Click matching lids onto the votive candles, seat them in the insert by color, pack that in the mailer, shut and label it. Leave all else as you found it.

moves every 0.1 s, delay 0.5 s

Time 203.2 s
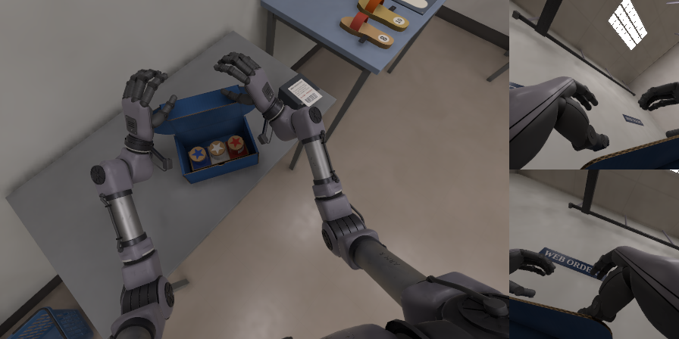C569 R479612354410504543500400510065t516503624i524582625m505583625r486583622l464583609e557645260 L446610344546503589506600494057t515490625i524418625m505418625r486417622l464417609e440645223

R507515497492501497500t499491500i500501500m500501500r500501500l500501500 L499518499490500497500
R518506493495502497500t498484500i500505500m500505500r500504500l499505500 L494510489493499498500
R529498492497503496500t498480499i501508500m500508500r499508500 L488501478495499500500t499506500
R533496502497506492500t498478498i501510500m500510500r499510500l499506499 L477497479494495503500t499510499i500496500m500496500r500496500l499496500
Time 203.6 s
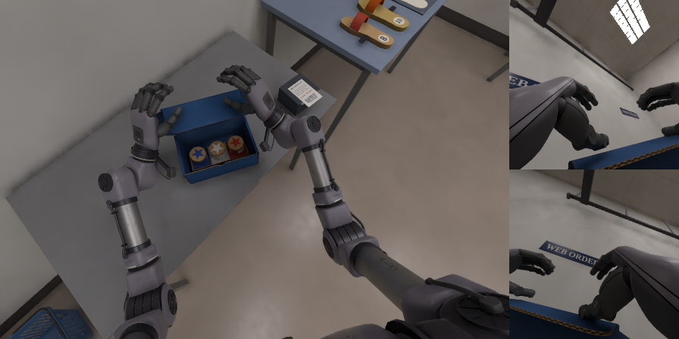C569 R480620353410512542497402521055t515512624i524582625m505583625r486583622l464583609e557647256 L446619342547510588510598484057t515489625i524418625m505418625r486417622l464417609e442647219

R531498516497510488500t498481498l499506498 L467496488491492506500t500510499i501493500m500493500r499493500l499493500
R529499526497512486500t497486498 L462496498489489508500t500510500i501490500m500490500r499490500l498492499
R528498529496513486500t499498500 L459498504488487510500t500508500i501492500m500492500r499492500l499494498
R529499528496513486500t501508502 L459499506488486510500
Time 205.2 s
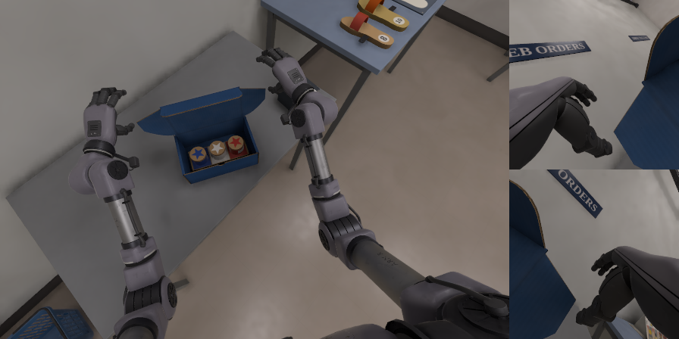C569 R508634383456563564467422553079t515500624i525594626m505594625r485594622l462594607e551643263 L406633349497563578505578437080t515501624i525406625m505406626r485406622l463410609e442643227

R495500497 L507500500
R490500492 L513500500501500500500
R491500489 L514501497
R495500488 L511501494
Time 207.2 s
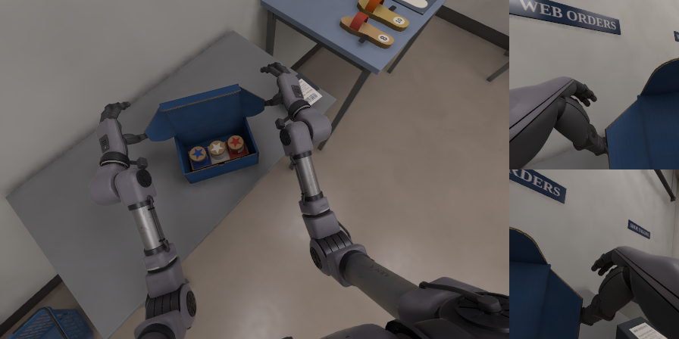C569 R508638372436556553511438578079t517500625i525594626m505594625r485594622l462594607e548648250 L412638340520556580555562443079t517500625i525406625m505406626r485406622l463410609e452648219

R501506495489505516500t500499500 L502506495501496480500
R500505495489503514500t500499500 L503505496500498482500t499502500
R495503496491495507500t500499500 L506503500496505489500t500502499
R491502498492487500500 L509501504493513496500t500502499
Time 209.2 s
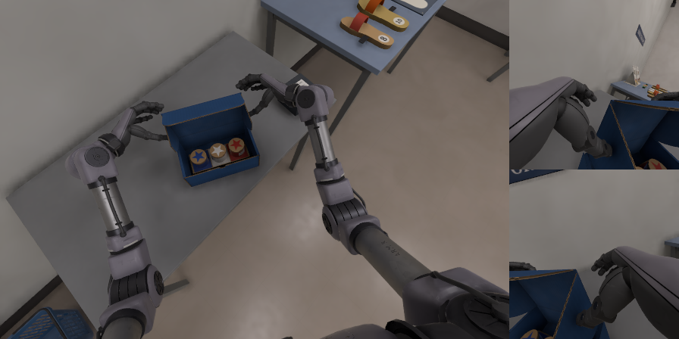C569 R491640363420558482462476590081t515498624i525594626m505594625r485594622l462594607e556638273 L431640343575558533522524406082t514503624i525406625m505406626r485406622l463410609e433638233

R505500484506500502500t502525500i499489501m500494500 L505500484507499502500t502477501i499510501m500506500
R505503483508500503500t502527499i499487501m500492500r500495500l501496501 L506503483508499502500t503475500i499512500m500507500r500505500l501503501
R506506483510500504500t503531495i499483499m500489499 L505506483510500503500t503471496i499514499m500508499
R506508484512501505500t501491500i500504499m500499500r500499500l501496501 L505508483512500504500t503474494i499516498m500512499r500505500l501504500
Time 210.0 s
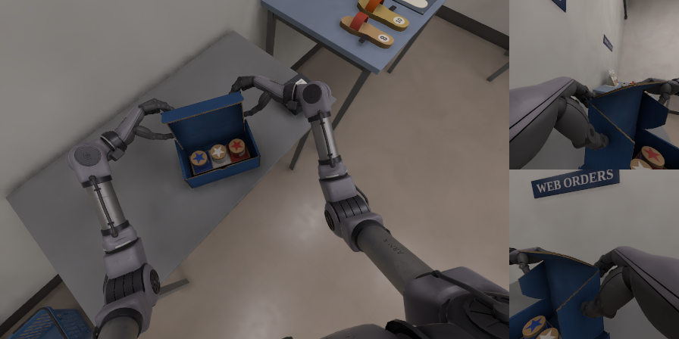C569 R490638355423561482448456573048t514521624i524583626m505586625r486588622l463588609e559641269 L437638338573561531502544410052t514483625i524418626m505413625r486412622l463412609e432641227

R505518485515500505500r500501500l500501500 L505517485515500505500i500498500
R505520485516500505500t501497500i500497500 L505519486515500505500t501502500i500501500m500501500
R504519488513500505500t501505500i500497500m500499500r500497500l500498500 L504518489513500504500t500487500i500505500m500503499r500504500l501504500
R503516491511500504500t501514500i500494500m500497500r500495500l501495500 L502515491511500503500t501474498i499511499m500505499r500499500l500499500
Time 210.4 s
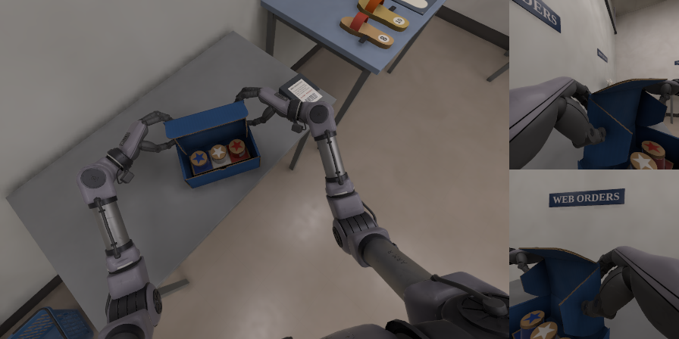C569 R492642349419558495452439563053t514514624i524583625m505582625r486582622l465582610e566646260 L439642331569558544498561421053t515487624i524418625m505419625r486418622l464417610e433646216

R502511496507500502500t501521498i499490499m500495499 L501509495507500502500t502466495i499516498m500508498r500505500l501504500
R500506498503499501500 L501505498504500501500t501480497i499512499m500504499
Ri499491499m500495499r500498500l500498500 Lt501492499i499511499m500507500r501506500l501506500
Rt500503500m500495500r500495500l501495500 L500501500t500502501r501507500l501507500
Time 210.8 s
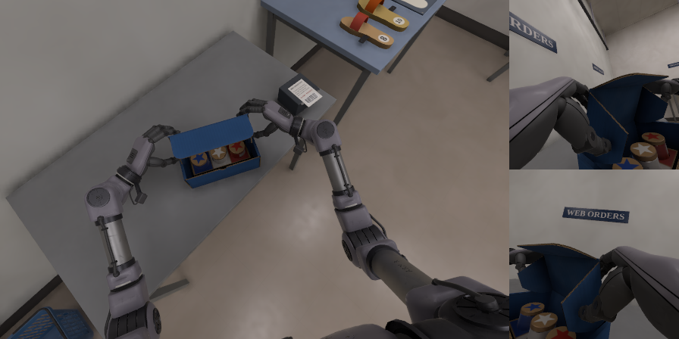C569 R494649343415552507457423548061t515507624i524584625m505582625r486583622l465582610e571648253 L440649326565552556493577436064t515497624i524416625m505419625r486418622l465418609e432648208

R500500500500500500500t500499500i500495500r501493500l501494500 Lt500504502i499506500r501509500l502509500
Rt500499501r501493500l501494500 Lm500502500r501508500l502508500
Rt500499500 Lt500503501i500503500m500501501r501506500l501506500
Rt500499500 Lt500502501i500503500m500502501r500504500
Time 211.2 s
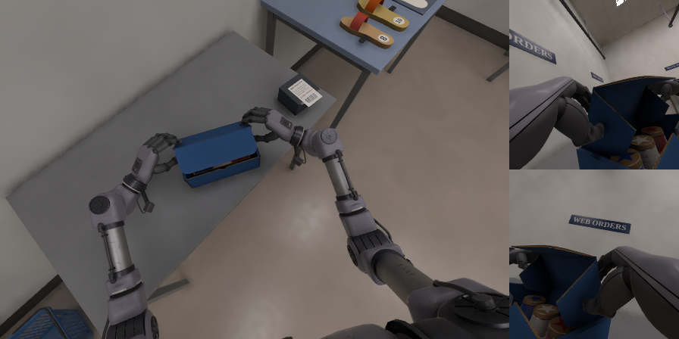C569 R495652342413548511459418541039t515524623i523579625m505577624r486578622l466578610e572648252 L441652324563548561491582444029t516469622i523424625m505426624r487423622l466422609e432648206

Rt500499500r500499500l500499500 L500500499t500503501
Rt501498501l500499500 L493498492m500501500l500501500
L487494484499499500500t500503500i500502500
R499501499i500500501 L486483477496498497500m500499500
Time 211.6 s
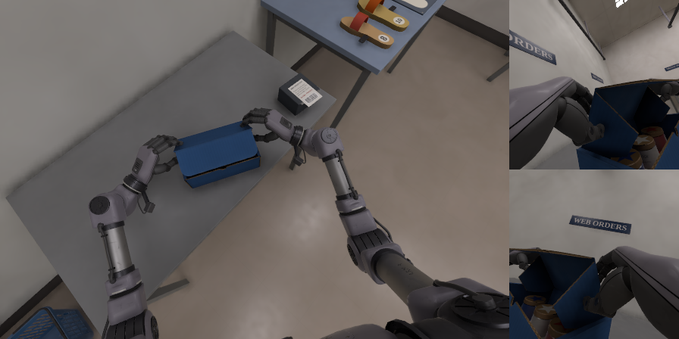C569 R495652342413548511459418540036t515523624i523575625m505573625r487570622l467571610e573648252 L441652324563548561491582444029t515473623i523427625m505431624r487433622l468432610e432648206

Rr500499500 L492472474492497494500
Ri500499500m500499501 L502461475488496491500t500502500i500499499m500495500r499491500l498492500
L511458480487495489500t500505500i501495500m500492500r499490500l498490500
L522464488488496490500t500508500i501491500m500489500r499486500l497488500
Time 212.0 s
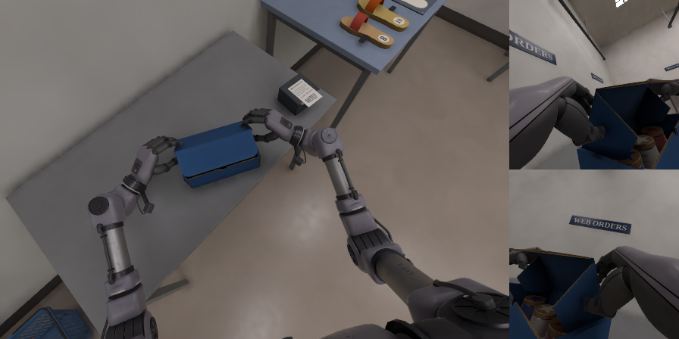C569 R495652342413548511459418540038t515521624i523575625m505573625r487569622l467570610e572648252 L439652322563548561491582444032t515476624i523427626m505432625r488436622l468435610e428648202

L531475496490497492500t500510500i501491500m500490500r499489500l498489500
L536489505493498495500t500507500
L537500510496499497500
L527512510496500498500
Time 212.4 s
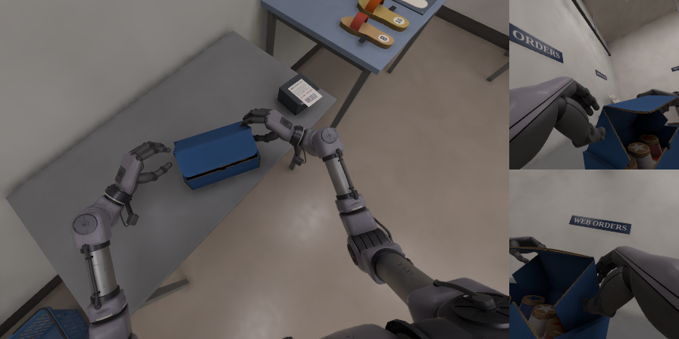C569 R495652342413548511459418540039t515520624i523576626m505572625r487568622l467569610e573648253 L437639312565550557501574433035t515478624i523428625m505429625r487431622l467430610e427648191

L515519507495500498500
L504522506495500499500
R501500500 L499523506495500499500
R509496503 L497521509495500499500
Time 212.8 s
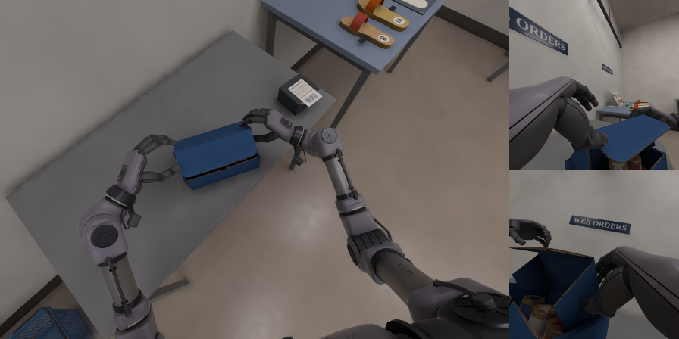C569 R495652342413548511459418541039t515520624i523576626m505572626r487568622l467569610e572648252 L450631311567551554511565424055t515488624i524418625m505418625r486418622l465418610e449653198

R517492506 L496520510494500498500
R523489508t500493500i501507500m500510500r499513500l497513500 L497518512494500498500
R524489509t500498500i500502500m500505500r499509500l498508500 L496517512494500498500
R524489508t500495500i500504500m500506500r499509500l498508499 L497517511496500499500t498502500
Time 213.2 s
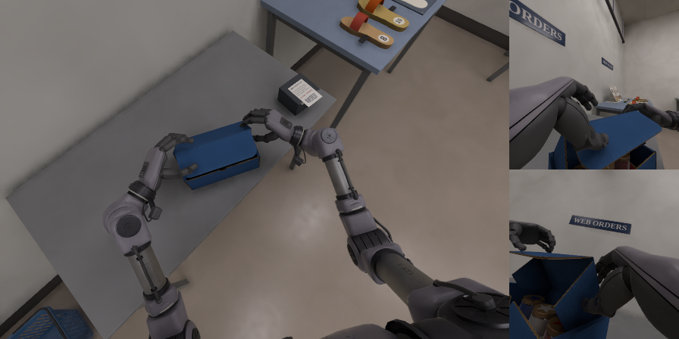C569 R495652342413548511459418541039t515520624i523576625m505572626r487568622l467569610e573648252 L456638314569553550513559421055t515488624i524418625m505418625r486418622l464417610e455653200

R521491507t500495500i500503500m500504500r499506500l499504499 L498517507499500500500t497502501
R512494504l499504500 L500515501504500502500
L501515496507500503500t496500500
R500500500t500499500i500501500 L501514493508500503500
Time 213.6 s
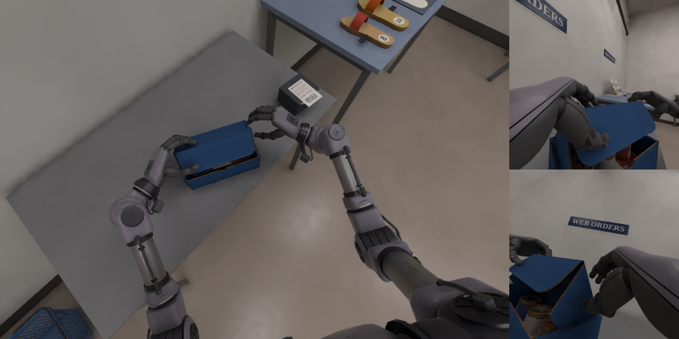C569 R502649344413548511459418541046t515517625i523578625m505577626r487575622l466577610e581645255 L454646318570554546514552416055t517488624i524418625m505418625r486418622l464417610e453652204

L502513493507499502500t496498500
L501509495505499502500t496497500
L500504498502500501500
hold
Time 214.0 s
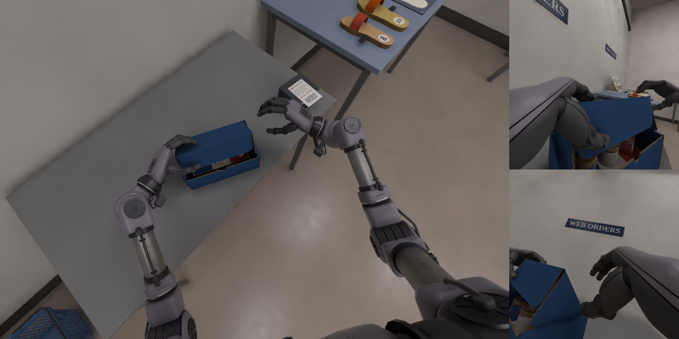C569 R509646346413548511459418541055t515512625i524581625m505582626r486582622l464583609e586643257 L454652320570555546514553416058t516491625i524418625m505418625r486417622l464417610e452652203

Lt498495499l501503500
L500501499499500500500r500503500
L500502499495501500500t498495499
L499503498491502501500t498498500i500497500m500497500r500501500
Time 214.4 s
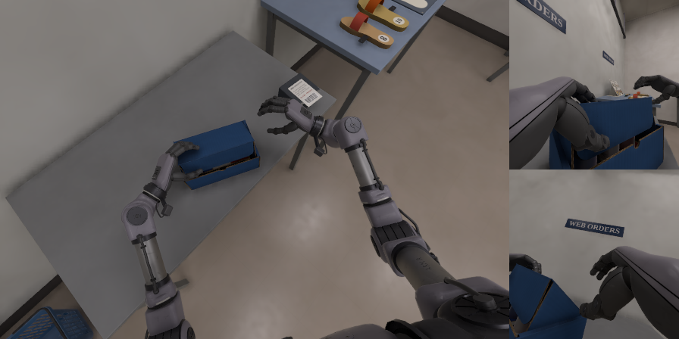C569 R509646346413548511459418541056t515511624i524582625m505582626r486583622l464583610e586643257 L454656318568553551512560421059t515491625i524418625m505418625r486416622l464416609e452653200

L499503497489502501500t499500500i500495500m500495500r500498500l499496500
L500503495488501500500t499498500i500498500m500498500r500500499l500501501
L500504494487502499500t499500500i500497500m500497500r500498500l500499501
L500504494486503499500t500499500l501502501
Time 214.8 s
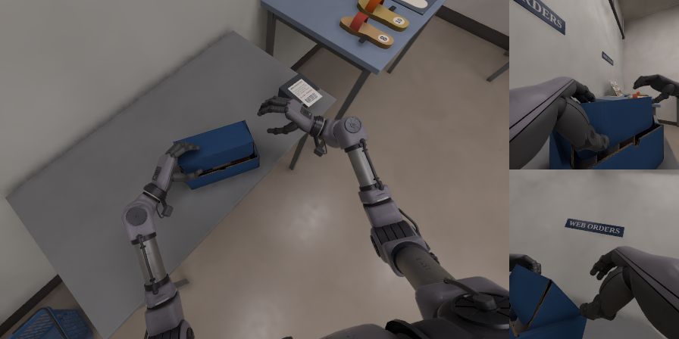C569 R509646346413548511459418540056t515511624i524582625m505582626r486583622l464583610e586643257 L454656318568553550512560421058t514491624i524418625m505418625r486416622l464416609e452653200

L499504494485503499500t501503500i500495500m500495500r500496500l500501500
L499504495484504499500t502508500i501493500m500493500r499493500l500498499
L498505497486504500500r499494500l499497499
L498506498488505500500
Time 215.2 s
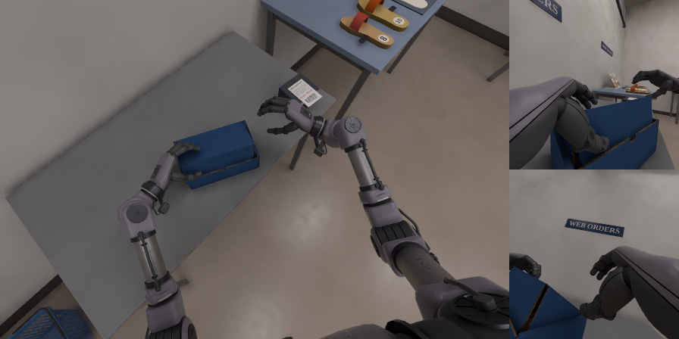C569 R509646346413548511459418540056t515511624i524582625m505582626r486583622l464583610e586643257 L454657316569560540509548413064t513493624i524415625m505414625r486412621l463411609e453652203

L498508499493504501500
L499509499497503502500
R500500500 L499507499
hold
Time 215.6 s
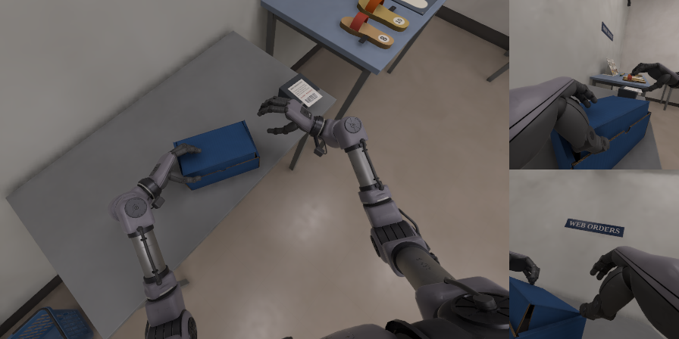C569 R509646346413548511459418541056t515511624i524582625m505582626r486583622l464583610e586643257 L454658314571566524505530405075t514498624i525408625m505408625r485407622l462408608e452651208

hold
Ll500499499
R501499500500501500500t500502500i500498500m500498500r500498500l500499500 L500500500499500500500
R505497502502503499500t500505500i500495500m500494500r500495500l501496500 L499493500500502502500
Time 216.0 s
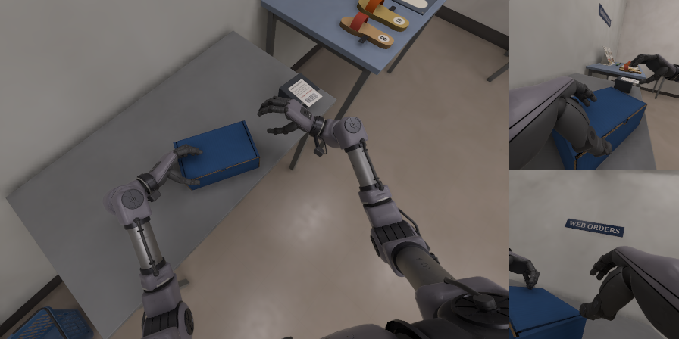C569 R509646346413548511459418541056t515511624i524582625m505582626r486583622l464583610e586643257 L454661314571569515499523403079t515500624i525406625m505406625r485405622l462407608e450651210

R512496505503507498500t500509500i499492500m500491500r501492500l502493500 L498485499503505504500l499497499
R524503511505510497500t500511500i499490500m500490500r501490500l502491500 L494484500506510506500l500500501
R535513516506513496500t500511500i500495500m500494500l502490500 L491490499508513508500
R541519519507514495500t500503500i500495500m500494500r500494500l501496500 L487495499509515510500
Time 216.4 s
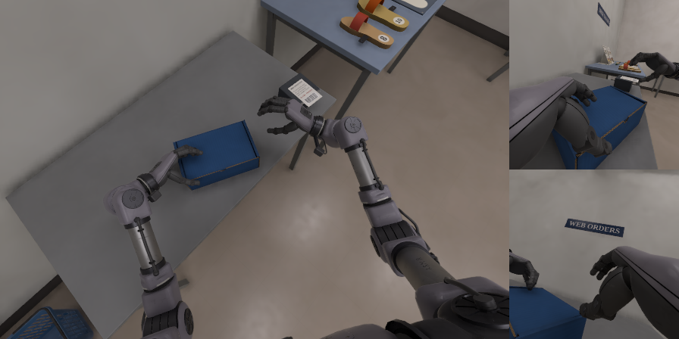C569 R509646347413548511460418541055t515511625i524582625m505582626r486582622l465582610e586643257 L454661314570569515499523403079t515500624i525406625m505406625r485405622l462407607e450651210

R543521519507514495500t500503500i500496500r500496500l501496500 L484498499509515511500
R542521519506514495500t501507498i500495499m500497499 L479501499509515510500
R542521520506514495500t500501500i500499500m500499500l500499500 L475503499509515510500
R540520520507514496500t499500500i500499500l500499500 L470507498509515510500
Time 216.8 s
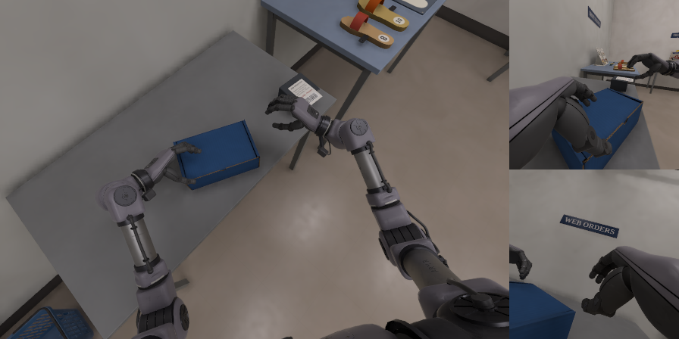C569 R518647351418551525462417541033t515523625i523572625m505571626r487572622l467572610e594641255 L451656313566574512485529405080t515500624i525406625m505406625r485405622l462406607e445649213

R541521520507514496500t500498500 L467509498509515510500
R541521520507514495500 L469510498509515510500
R540520519506514495500 L474510498509514510500
R539520520506514495500 L480510499509514510500
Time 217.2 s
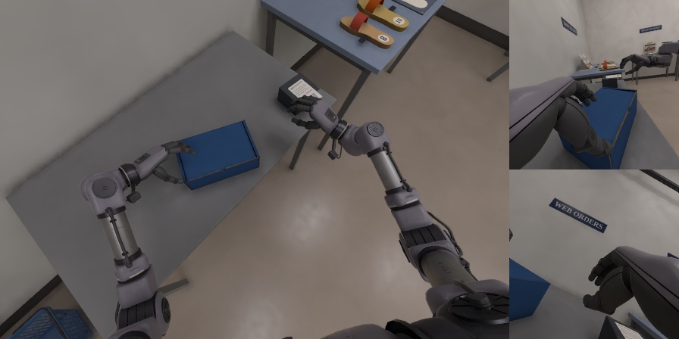C569 R536656360428553546464416540024t515528624i522567625m505567625r487568622l467569610e603637254 L443657313556582509461536416080t515500624i525406625m505406625r485405622l462408608e434646216

R536520520507514495500t500500501 L483510499509515510500
R522514518506511496500 L487509499509515510500
R507508515504507497500 L489509499509514510500
R499503509502504498500 L493508499507511509500
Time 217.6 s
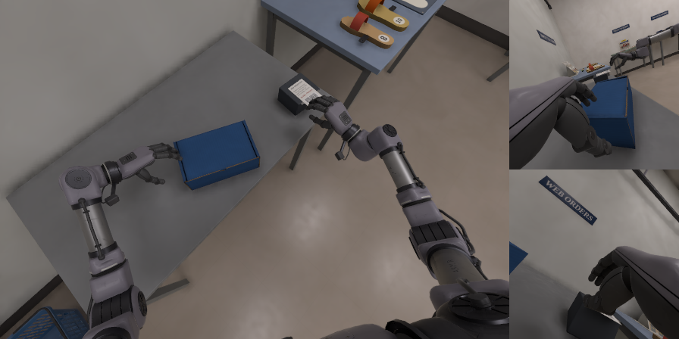C569 R554664369443552563466414539026t515526624i522567625m505567626r487568622l468568610e606634256 L430661312546588509439539432080t515500624i525406625m505406625r485405622l462408608e423641220

L495505499505508506500
R500500501 L498503499503505503500
hold
L500500500500501501500
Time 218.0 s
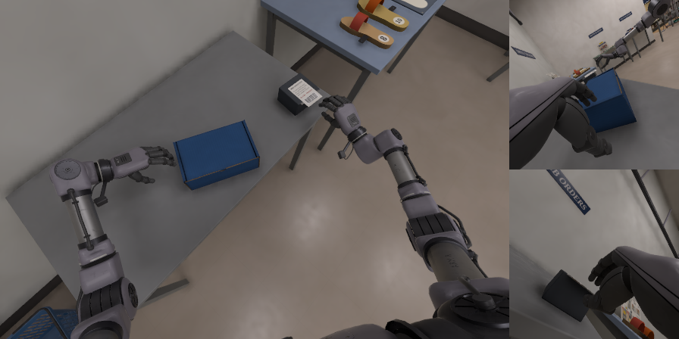C569 R564670377456549575468413537026t515526625i522567625m505567626r487568622l468568610e603634261 L424665311536593513421537451080t515500624i525406625m505406625r485405622l462408608e421638224

hold
hold
hold
Lt505498501i500497500m500499500
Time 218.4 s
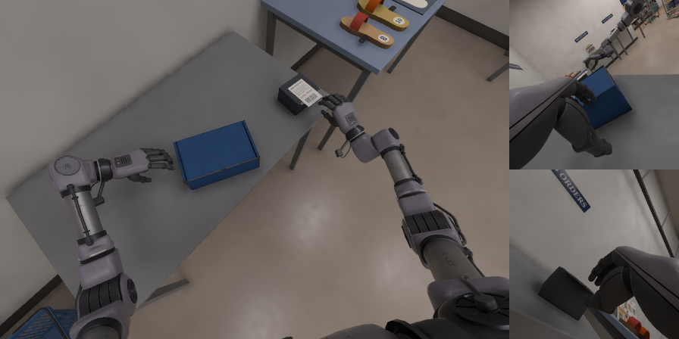C569 R564670378458549576467413537026t515526625i522567625m505567626r487568622l468568610e602634261 L422667311531594515415535460080t515500624i525406625m505406625r485405622l462408608e421637226

Lt530482500i501488497m500490500r500497500l500498499
Lt553454488i503468487m500470496r498484498l499495498
Lt550430469i505458476m500459489r497465488l496481489
Lt517421455i503470480m500456479r496460480l494475483
Lt487439462i502486488r497470480l495477481
Li501494493m500486488r499486489
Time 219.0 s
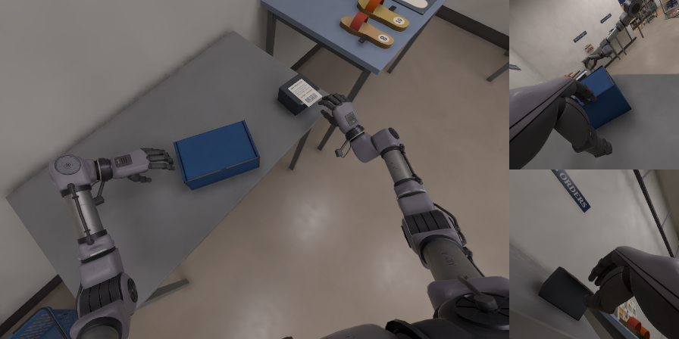C569 R564670378458549576467413538026t515526625i522567625m505567626r487568622l468568610e602634261 L422667311531594515415534460080t519499625i525404625m505405625r485405622l462408608e421637226

Li501495495m500495495r499494495l499494493
Lt494496498r500497497l499497496
R497500503
R492500508499500500500 Lr500498498
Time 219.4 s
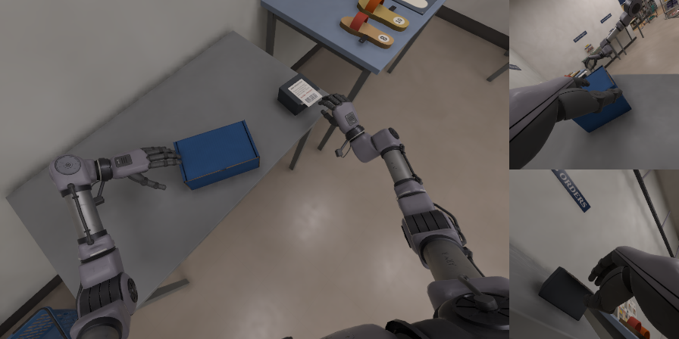C569 R564670378458549576467413538026t515526625i522567625m505567626r487568622l468568610e602634261 L422667311531594515415534460044t575418587i530362603m505355610r481365607l458389597e421637226

R487499513 Lr500498497
R486499515
R487500514t500505500i500497500m500496500r500496500l501496500
R489500512t500506500i500496500m500494500r501494500l501495500
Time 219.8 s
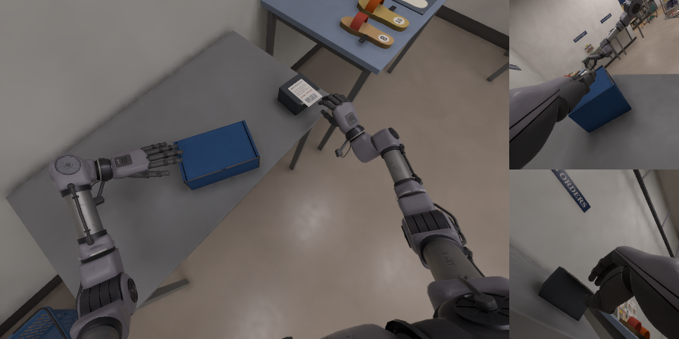C569 R564670378458549576467413538026t515526625i522567625m505567626r487568622l468568610e601634262 L422667311531594515415534460031t557397575i530357597m505346602r480356599l457382590e421637226

R492500508i500495500
R497500504t500505499i500498500m500498499 Lr500497497
Rt500501500
Ri500499500 Lr500497496
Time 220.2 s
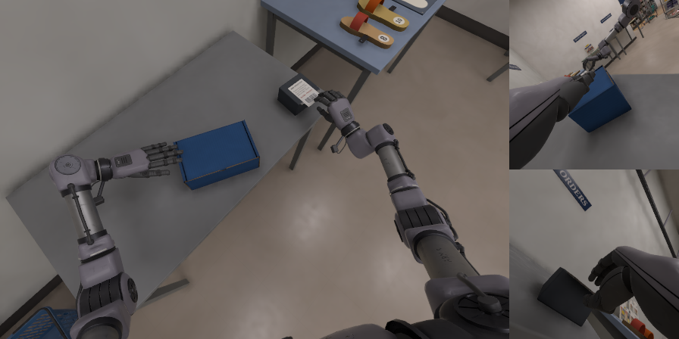C569 R559670383458549576467413538025t515526625i522567625m505567626r487568622l468568610e596634267 L422667311531594515415534460030t556396574i530357597m505346602r480357600l457382590e421637226

Rt500502500i500497500m500496500r500496500l501496500 Lr500498497
Rt500505500i500495500r501494500l501494500 Lr500500499
Rt500505500i500495500m500496500r501494500l501494500 Lr500501501
Rt500505500i500495500m500496500r501494500l501494500 Lr500501501
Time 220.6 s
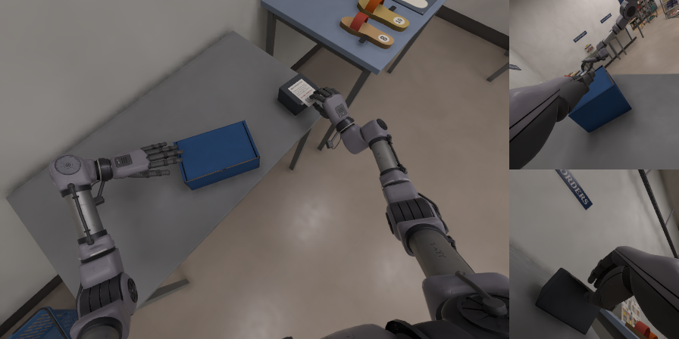C569 R556670386458550576467414538014t515533624i522562625m505561625r488562622l469563610e593634269 L422667311531594515415534460030t556396574i530357597m505346602r480356599l457382590e421637226

Rt500505500i500495500m500496500r501494500l501494500
Rt500505500i499495500m500496500
R500498500i500499499m500495500
R500495500t500505498i500497498m500500499r500498499l500498499
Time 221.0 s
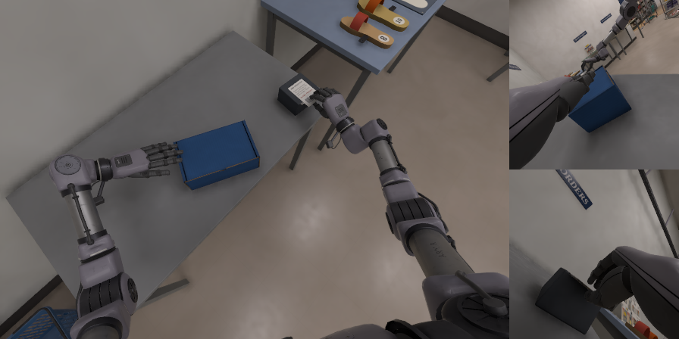C569 R556670386458550576467414538007t515536625i521559625m505558625r488557622l470559610e593634269 L422667311531594515415534460030t556396574i530357597m505346602r480355597l457382590e421637226

R500492500t501511496i500494498m500499499
R500489501t502515494i499492498m500498498r500497499l500499500
R501486500r500496498
R501483500i499492497m500496498l500499500
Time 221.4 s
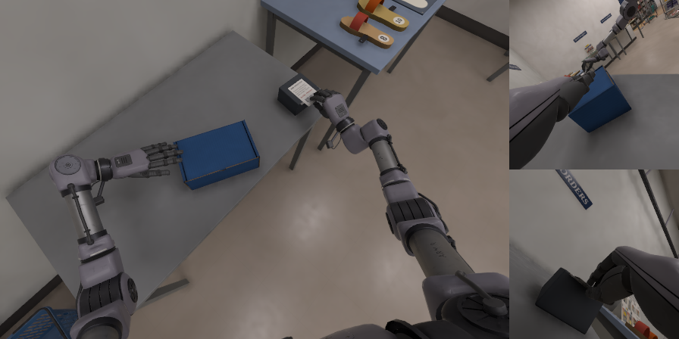C569 R556670386458550576467414538000t515539625i521555626m505554625r489551622l471552610e594634269 L422667311531594515415534460030t556396574i530357597m505346602r480355597l457382590e421637226

R501480499
R500477500r500500501
R500475500r500501500
R500472500
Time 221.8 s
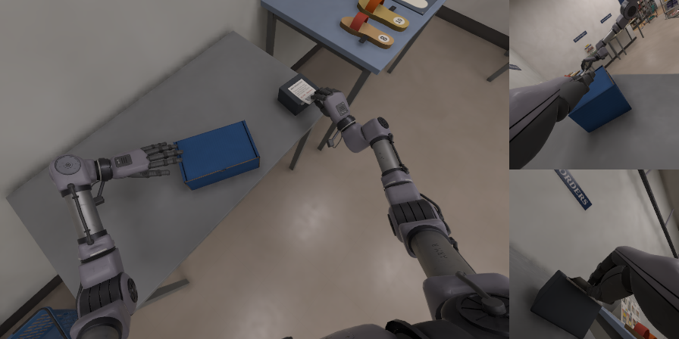C569 R556667386458550576467414538000t515542624i521554626m505554625r489550622l471551609e596634267 L422667311531594515415534460030t556396574i530357597m505346602r480355597l457382590e421637226

R500472500
R500474500
R500480500
R500488500
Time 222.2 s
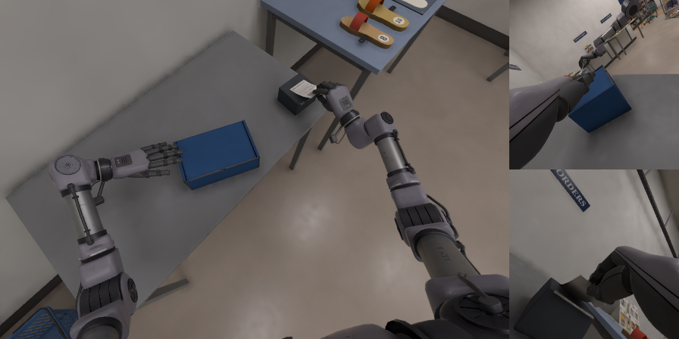C569 R556658386458550576467414538000t515543624i521553626m505554625r489548621l471550609e600633265 L422667311531594515415534460030t556396574i530357597m505346602r480355597l457382590e421637226

hold
hold
R499500500
hold
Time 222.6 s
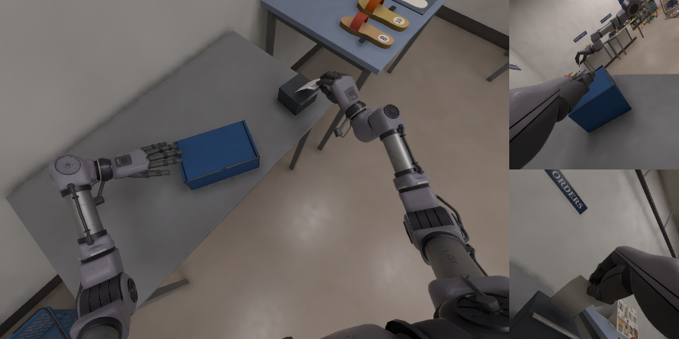C569 R556647386458550576467414538000t515543624i521553626m505554625r489549620l471550609e603632263 L422667311531594515415534460030t556396574i530357597m505346602r480355597l457382590e421637226

hold
R490499494500495501500
R478498487500490501500
R466497480500485500500
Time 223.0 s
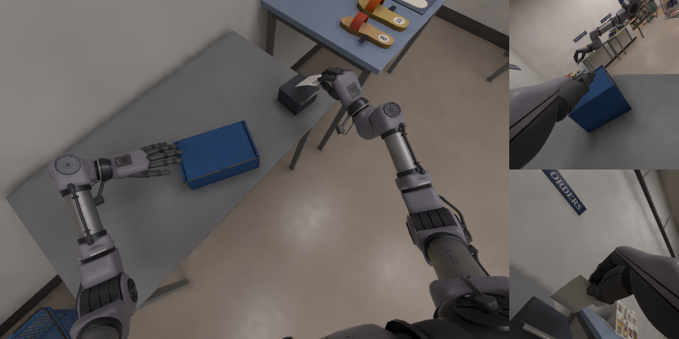C569 R557645386458550576467414538000t515543624i521553626m505554625r489549620l471550609e604632263 L422667311531594515415534460030t556396574i530357597m505346602r480355597l457382590e421637226

R459496475500482500500
R456496473500481500500
R455496473500480500500
R454496473500481500500
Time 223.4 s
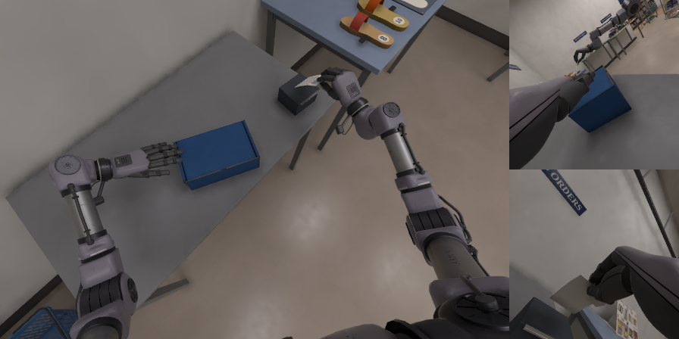C569 R554645384454549574466413537000t515543624i521553626m505554625r489549620l471550609e603633262 L422667311531594515415534460030t556396574i530357597m505346602r480355597l457382590e421637226

R454495473500481500500
R452495472500481500500
R453495473500481500500
R453495473500482500500
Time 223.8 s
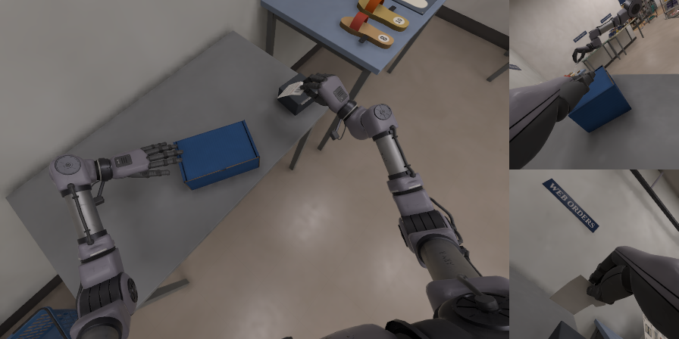C569 R536644374437549561458413527000t515543624i521553626m505554625r489549620l471550609e598636262 L422667311531594515415534460030t556396574i530357597m505346602r480355597l457382590e421637226

R452495473500482500500
R452496473500482500500
R453495473500482500500
R452495473500481500500
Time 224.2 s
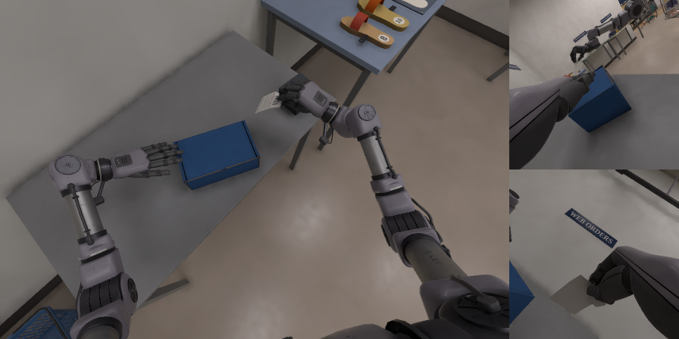C569 R517642362424549542452413515000t515543624i521553626m505554625r489549620l471550609e587640263 L422667311531594515415534460030t556396574i530357597m505346602r480355597l457382590e421637226

R453496473500482500500
R453496474499482500500t502511496m500495498r500501500
R456497475499482500500
R468501483500485500500
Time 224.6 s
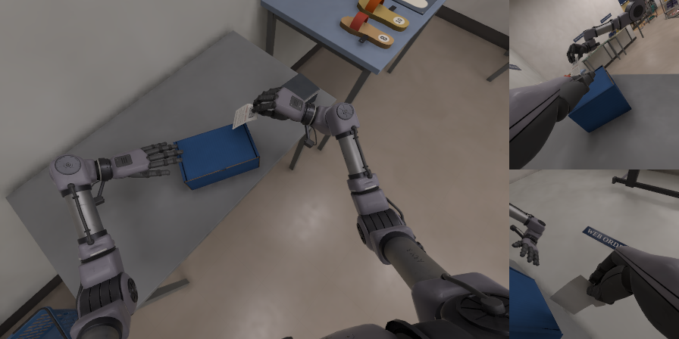C569 R497640350416549521450413502000t515543624i521553626m505554625r489549620l471550609e572643265 L422667311531594515415534460030t556396574i530357597m505346602r480355597l457382590e421637226

R481504490500489500500
R493504496500494500500
R498502499500497500500
R500501500
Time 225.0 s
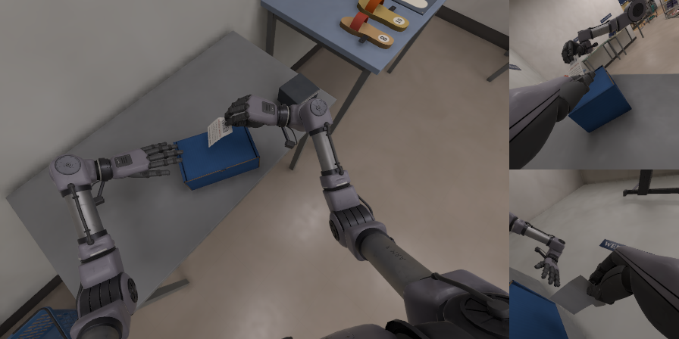C569 R477638338413549499452413490000t515543624i521553625m505554625r489549620l471550609e554641268 L422667311531594515415534460030t556396574i530357597m505346602r480355597l457382590e421637226

hold
hold
hold
hold
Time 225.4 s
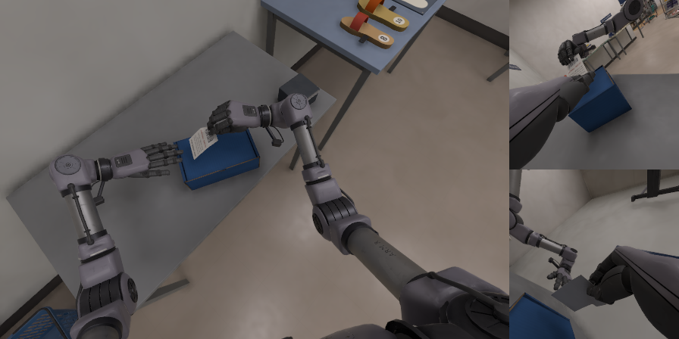C569 R470639333414549487454413483000t515543624i521553625m505554625r489550620l471550609e549638271 L422667311531594515415534460030t556396574i530357597m505346602r480355597l457382590e421637226

R500507500
R500514500
R501517500
R502516501 L501501501
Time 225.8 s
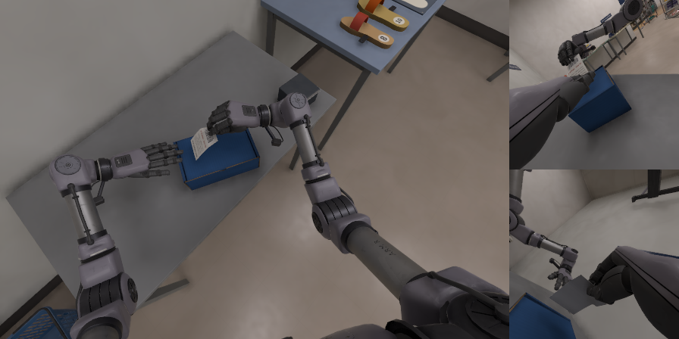C569 R470640333414549487454413483000t515543624i521553625m505554625r489550620l471550609e549638271 L422667311531594515415534460030t556396574i530357597m505346602r480355597l457382590e421637226

R504515502 L508506504
R507514503 L517510506
R509513504 L523513507500499500500
R510513504 L524514508
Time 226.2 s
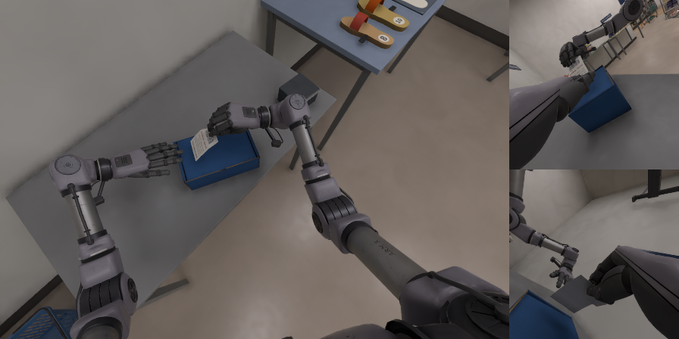C569 R470643333414549487454413483000t515543624i521553625m505554625r489550620l471550609e549638271 L422667311531594515415534460030t556396574i530357597m505346602r480355597l457382590e421637226

R508513503 L522515508
R507512503 L519514507
R507512502 L514515505
R506511502 L509515503500500500500
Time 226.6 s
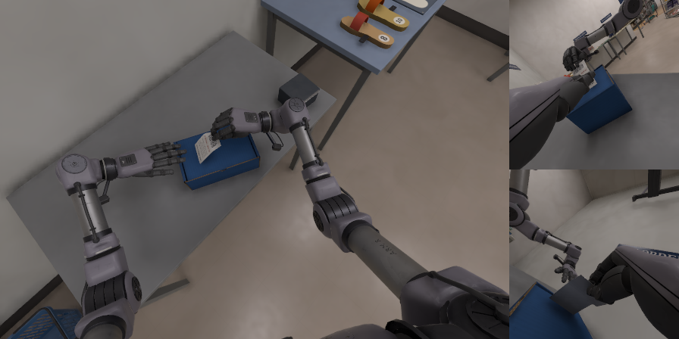C569 R472649334414549487454413483000t515543624i521553625m505554625r489550620l471550609e551638273 L427669313531594515415534460030t556396574i530357597m505346602r480355597l457382590e426638228

R503508501 L504515501
Rt501508497i500494498m500496498 L501514500m500501501
R500500500t500503499i500498499m500498499 L500511499i500499499m500501501l499498497
Rt500499500i500501500m500501500 Li500501501m500502502l500498497
